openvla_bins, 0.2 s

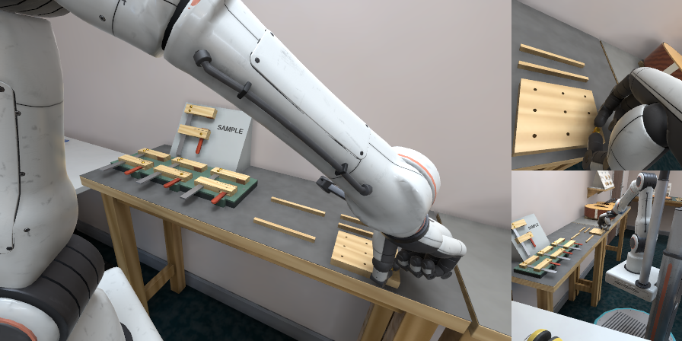R 269 206 491, 2 88 47, 85 -26 45, 2, tips 24 49 154, 25 84 157, 9 62 105, -14 57 94, -31 55 84. Base. Camera 392, 6 -91 -42

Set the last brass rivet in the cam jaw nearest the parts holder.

128 128 128 128 128 128 2 128 129 129 128 127 129 128 128 128 128 128 128 128 128 128 128 128 128
